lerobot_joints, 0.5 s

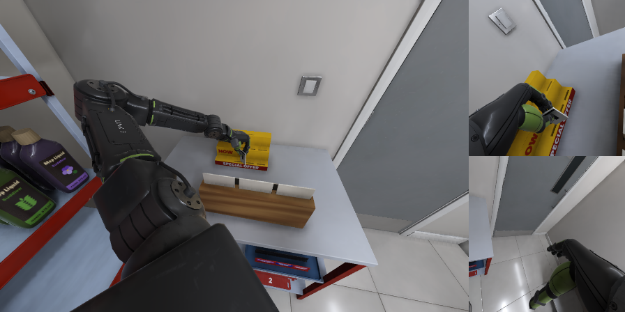R joints 145 51 -94 100 -77 98 -130, 406 -229 500, 0 0 -100, 100 0 0, 96, tips 15 -12 123, 21 106 124, 4 106 125, -13 107 122, -28 104 102. L joints 35 108 -60 112 70 -19 32, 398 507 120, 15 1 -99, -99 -6 -15, 0, tips 15 -39 124, 24 -53 125, 6 -54 125, -10 -43 56, -22 -42 50. Torso joints 452. Base. Head 57 41. Camera 67 71 579, 41 63 -66, 84 -55 0
{"right_j1.pos": 145.4, "right_j2.pos": 50.6, "right_j3.pos": -94.3, "right_j4.pos": 99.6, "right_j5.pos": -76.8, "right_j6.pos": 97.8, "right_j7.pos": -130.5, "right_grip.pos": 100, "right_thumb_x.pos": 14.9, "right_thumb_y.pos": -12.0, "right_thumb_z.pos": 123.1, "right_index_x.pos": 21.1, "right_index_y.pos": 105.6, "right_index_z.pos": 124.2, "right_middle_x.pos": 3.9, "right_middle_y.pos": 106.3, "right_middle_z.pos": 125.3, "right_ring_x.pos": -12.6, "right_ring_y.pos": 106.7, "right_ring_z.pos": 121.6, "right_little_x.pos": -28.2, "right_little_y.pos": 104.3, "right_little_z.pos": 102.2, "left_j1.pos": 34.5, "left_j2.pos": 107.6, "left_j3.pos": -60.1, "left_j4.pos": 112.1, "left_j5.pos": 69.9, "left_j6.pos": -19.0, "left_j7.pos": 32.1, "left_grip.pos": 0, "left_thumb_x.pos": 15.3, "left_thumb_y.pos": -39.0, "left_thumb_z.pos": 123.9, "left_index_x.pos": 24.1, "left_index_y.pos": -53.4, "left_index_z.pos": 125.3, "left_middle_x.pos": 6.4, "left_middle_y.pos": -54.4, "left_middle_z.pos": 125.0, "left_ring_x.pos": -9.9, "left_ring_y.pos": -43.2, "left_ring_z.pos": 55.6, "left_little_x.pos": -21.9, "left_little_y.pos": -42.0, "left_little_z.pos": 50.4, "t1.pos": 452.3, "forward.pos": 0.0, "left.pos": 0.0, "turn_left.pos": 0.0, "pan.pos": 56.8, "tilt.pos": 41.2}

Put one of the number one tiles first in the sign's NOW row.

{"right_j1.pos": 145.4, "right_j2.pos": 50.6, "right_j3.pos": -94.3, "right_j4.pos": 99.6, "right_j5.pos": -76.8, "right_j6.pos": 97.8, "right_j7.pos": -130.5, "right_grip.pos": 100, "right_thumb_x.pos": 14.9, "right_thumb_y.pos": -12.0, "right_thumb_z.pos": 123.1, "right_index_x.pos": 21.1, "right_index_y.pos": 105.6, "right_index_z.pos": 124.3, "right_middle_x.pos": 3.9, "right_middle_y.pos": 106.3, "right_middle_z.pos": 125.3, "right_ring_x.pos": -12.6, "right_ring_y.pos": 106.7, "right_ring_z.pos": 121.6, "right_little_x.pos": -28.2, "right_little_y.pos": 104.3, "right_little_z.pos": 102.2, "left_j1.pos": 45.4, "left_j2.pos": 100.7, "left_j3.pos": -63.7, "left_j4.pos": 115.9, "left_j5.pos": 41.7, "left_j6.pos": -52.2, "left_j7.pos": 79.7, "left_grip.pos": 0, "left_thumb_x.pos": 16.2, "left_thumb_y.pos": -46.7, "left_thumb_z.pos": 121.4, "left_index_x.pos": 22.9, "left_index_y.pos": -48.8, "left_index_z.pos": 123.6, "left_middle_x.pos": 6.0, "left_middle_y.pos": -50.4, "left_middle_z.pos": 123.1, "left_ring_x.pos": -10.0, "left_ring_y.pos": -43.5, "left_ring_z.pos": 55.5, "left_little_x.pos": -21.2, "left_little_y.pos": -41.1, "left_little_z.pos": 50.9, "t1.pos": 452.4, "forward.pos": 0.0, "left.pos": 0.0, "turn_left.pos": 0.0, "pan.pos": 56.7, "tilt.pos": 41.2}
